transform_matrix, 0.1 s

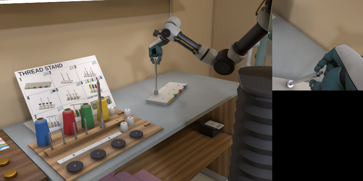R 540 -419 212, -1 0 -100, 87 -50 0, 8, tips 14 30 124, 15 64 125, 7 42 70, -10 41 62, -21 38 56. Base. Camera 232 861 523, 30 -89 -34, -95 -30 -5
matrix: 0.496 0.868 -0.008 0.540 0.868 -0.496 -0.004 -0.419 -0.007 -0.005 -1.000 0.212; gripper: 0.008; thumb: 0.014 0.030 0.124; index: 0.015 0.064 0.125; middle: 0.007 0.042 0.070; ring: -0.010 0.041 0.062; little: -0.021 0.038 0.056
base: 0.000 0.000 0.000

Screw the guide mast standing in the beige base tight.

matrix: 0.004 1.000 -0.007 0.541 1.000 -0.004 0.003 -0.419 0.003 -0.007 -1.000 0.213; gripper: 0.009; thumb: 0.014 0.029 0.124; middle: 0.007 0.044 0.073; ring: -0.010 0.040 0.064; little: -0.021 0.038 0.058
